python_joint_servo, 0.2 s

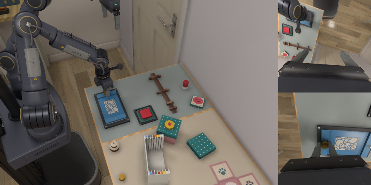R joints -69 54 -72 117 41 51 161, 387 -122 888, 1 0 -100, -6 -100 0, 25. L joints -34 45 -4 37 -15 108 28, 521 20 1177, 0 0 -100, 0 100 0, 110. Torso joints 481. Base. Camera 101 -877 1794, 35 55 -76, 84 -54 0
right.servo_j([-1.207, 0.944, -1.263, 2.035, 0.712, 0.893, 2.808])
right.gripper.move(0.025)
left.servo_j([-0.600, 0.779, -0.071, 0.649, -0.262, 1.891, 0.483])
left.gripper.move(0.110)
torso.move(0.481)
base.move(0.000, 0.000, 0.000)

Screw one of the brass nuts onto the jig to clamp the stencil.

right.servo_j([-1.208, 0.944, -1.263, 2.033, 0.711, 0.896, 2.808])
right.gripper.move(0.036)
